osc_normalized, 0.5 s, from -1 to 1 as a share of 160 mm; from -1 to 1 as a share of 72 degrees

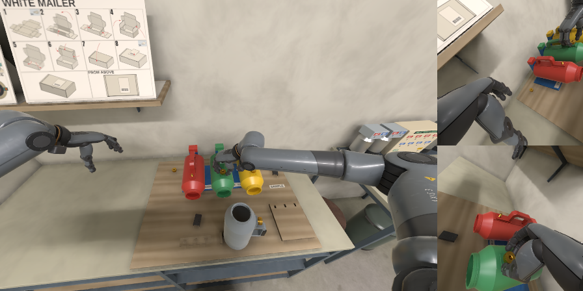R 555 -63 194, -1 0 -100, 57 82 0, 25, tips 16 27 123, 25 68 125, 6 68 124, -13 41 58. L 539 364 337, 0 1 -100, -91 42 0, 87, tips 17 5 123, 28 -98 125, 6 -99 125, -17 -99 121. Base. Head -5 41. Camera 134 -7 723, 75 -6 -66, -9 -100 0

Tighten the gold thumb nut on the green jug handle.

[0.009, -0.005, -0.007, -0.002, 0.000, 0.432, 0.46, 0.003, -0.007, -0.001, 0.000, 0.000, 0.000, 0.000, 0.000, 0.000, -0.001, -0.009, 0.040, 0.000, 0.000, 0.000, 0.000, 0.000, 0.000, -0.82, 0.000, 0.000, 0.000, 0.000, 0.000, 0.000, 0.000, 0.000, 0.000, 0.000, 0.000, 0.000, 0.000, 0.000, 0.000, 0.000, 0.000]
